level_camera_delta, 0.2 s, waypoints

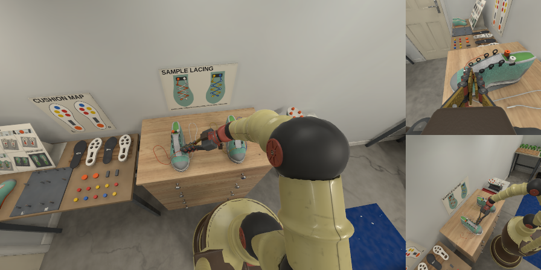R -89 683 395, -82 57 -1, -1 1 100, 3. Camera 1733, 0 82 58, 100 -1 0

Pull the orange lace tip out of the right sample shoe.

R506496501500500500497
